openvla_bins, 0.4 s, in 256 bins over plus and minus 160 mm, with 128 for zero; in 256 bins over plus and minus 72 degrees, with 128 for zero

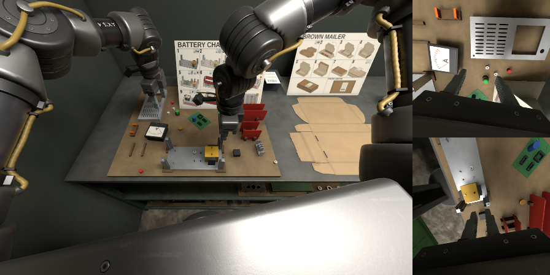R 59 -12 485, -1 57 82, 0 -82 57, 19. L -205 -165 631, 0 58 82, 20 -80 57, 66. Base. Head -11 55. Camera 543, 0 -57 -82

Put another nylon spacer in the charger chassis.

140 123 121 128 128 128 43 137 140 168 128 131 132 59 128 128 128 128 128
